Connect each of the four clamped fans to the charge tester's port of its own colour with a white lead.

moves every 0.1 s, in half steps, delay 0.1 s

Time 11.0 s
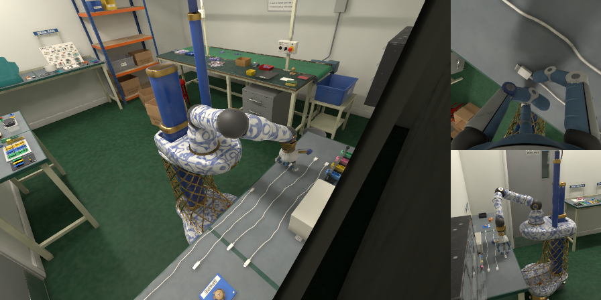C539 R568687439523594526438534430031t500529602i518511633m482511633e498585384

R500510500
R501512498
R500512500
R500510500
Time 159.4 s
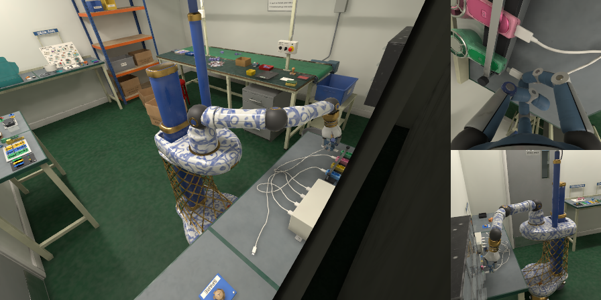C539 R627679456525596488435526571012t500529603i507498636m493499635e540609426

hold
R501500498
R503498499
R506498496
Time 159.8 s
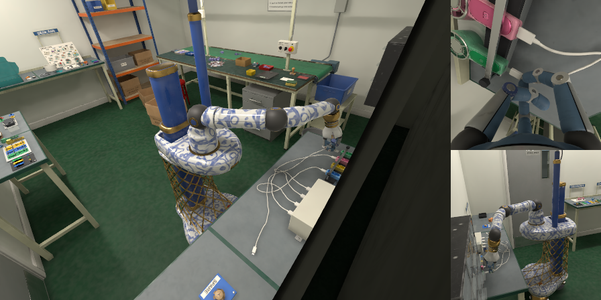C539 R628679455525596488435526571012t500529603i507498636m493499635e540609426

R507498494
R508498492
R508498492494500493500
R506498492488500486500
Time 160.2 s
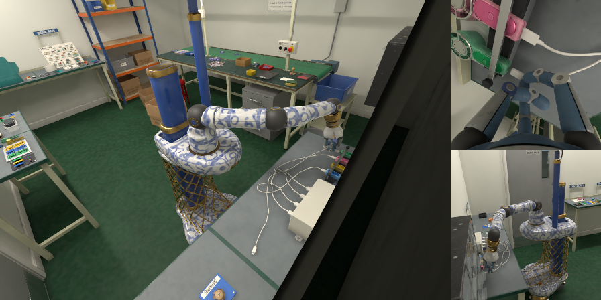C539 R629679455525596488435526571012t500529603i507500636m494501636e541610427

R506498492485500483500
R506498492482500480500
R508498490481502479500
R508498490483502482500i486494490m514493488
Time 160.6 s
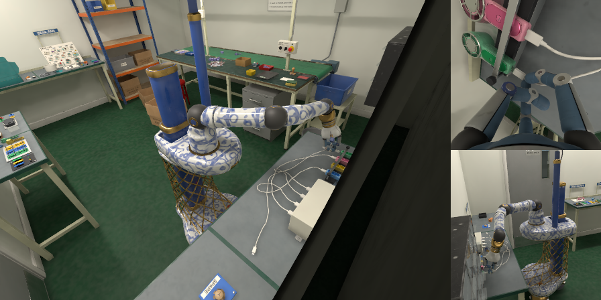C539 R630679454537590478439541567013t500529603i507504637m494504637e540607425

R508498490489500489500t500500499i489494492m514491488
hold
Ri489493492
hold
